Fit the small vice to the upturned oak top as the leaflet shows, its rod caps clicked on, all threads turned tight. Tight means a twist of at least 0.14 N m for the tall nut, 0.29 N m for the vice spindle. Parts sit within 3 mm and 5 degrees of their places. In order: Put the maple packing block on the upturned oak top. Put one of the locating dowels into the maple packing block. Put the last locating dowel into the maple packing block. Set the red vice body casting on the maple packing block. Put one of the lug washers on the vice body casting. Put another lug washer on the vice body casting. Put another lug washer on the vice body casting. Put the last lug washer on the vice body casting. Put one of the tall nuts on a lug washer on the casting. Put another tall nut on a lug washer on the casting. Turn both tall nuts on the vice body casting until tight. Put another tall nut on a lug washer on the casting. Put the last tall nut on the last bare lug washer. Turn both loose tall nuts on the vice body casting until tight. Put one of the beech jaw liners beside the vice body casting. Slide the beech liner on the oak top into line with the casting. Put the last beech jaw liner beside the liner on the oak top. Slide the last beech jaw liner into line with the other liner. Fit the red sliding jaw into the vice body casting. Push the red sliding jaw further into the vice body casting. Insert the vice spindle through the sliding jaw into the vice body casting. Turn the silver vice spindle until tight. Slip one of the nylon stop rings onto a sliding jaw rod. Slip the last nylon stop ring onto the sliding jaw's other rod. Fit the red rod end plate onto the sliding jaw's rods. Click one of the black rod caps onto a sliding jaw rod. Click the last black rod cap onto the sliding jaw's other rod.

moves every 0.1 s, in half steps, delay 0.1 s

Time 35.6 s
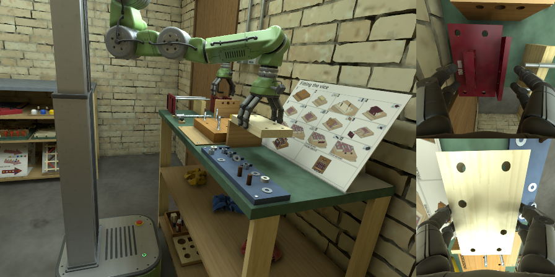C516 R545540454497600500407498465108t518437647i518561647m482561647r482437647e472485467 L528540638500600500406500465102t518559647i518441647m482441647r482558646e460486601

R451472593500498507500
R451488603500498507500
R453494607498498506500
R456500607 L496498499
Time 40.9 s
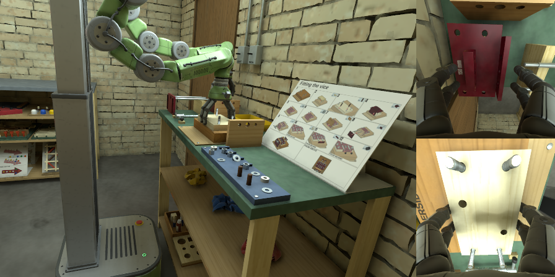C516 R516556516500600500406500465112t518435647i518563647m482563647r482436647e448506481 L528540639500600500406500465102t518559647i518441647m482441647r482558646e460486601

R497498498t500498500i500502500m500502500r500498500
R497484498t500494500i500507500m500507500r500494500
R498468499t500495500
R498458499r500497500
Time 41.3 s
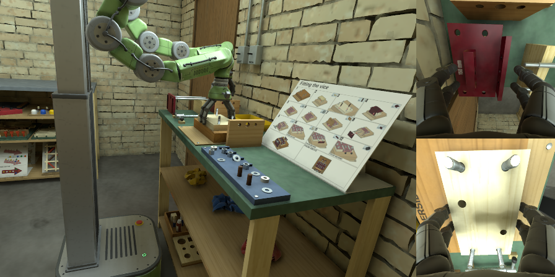C516 R515555516499600500406500465118t518432647i518566647m482566647r482432647e447505481 L528540639500600500406500465102t518559647i518441647m482441647r482558646e460486601

R498456499
R498460499
R498464499
R498478499
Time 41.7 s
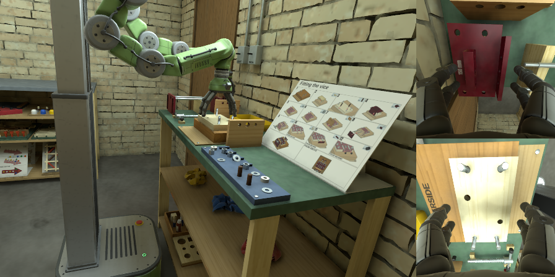C516 R515546516500600500406500465126t518428647i518571647m482571647r482429647e448500482 L528540639500600500406500465102t518559647i518441647m482441647r482558646e460486601

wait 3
Ri500501500m500501500r500499500
Rt500499500m500502500r500498500
Rt500498500i500502500m500502500r500497500
Ri500502500m500502500
hold
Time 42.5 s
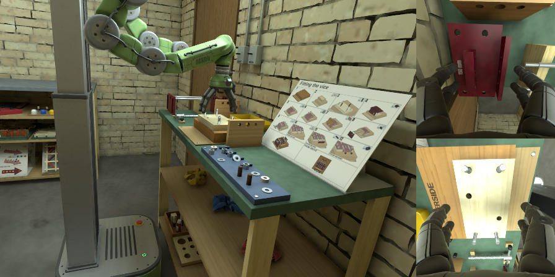C516 R515544516500600500406500465126t518426647i518574647m482574647r482426647e448500482 L528540639500600500406500465102t518559647i518441647m482441647r482558646e460486601

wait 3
R504496491499500502500t500503500i500497500m500497500r500503500
R510494483t500508500i500492500m500492500r500508500
R518490473501500506500t500511500i500489500m500488500r500512500
R523488465502500507500t500510500i500489500m500489500r500511500
